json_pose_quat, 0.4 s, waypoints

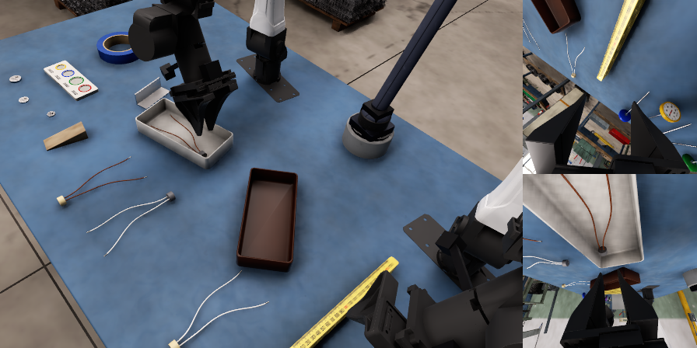R 318 -138 891, -4 58 -82, -97 -21 -11, 25. L 324 324 934, 52 -24 -82, -28 86 -43, 75. Camera 550 360 1398, -40 -52 -76, -84 54 7
{"right": {"position": [0.318, -0.138, 0.891], "rotation": [0.227, -0.753, 0.585, 0.200], "gripper": 0.025}, "left": {"position": [0.324, 0.324, 0.934], "rotation": [0.242, -0.194, 0.933, -0.181], "gripper": 0.075}}

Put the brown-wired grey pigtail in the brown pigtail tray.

{"right": {"position": [0.332, -0.131, 0.862], "rotation": [0.224, -0.745, 0.594, 0.203]}}
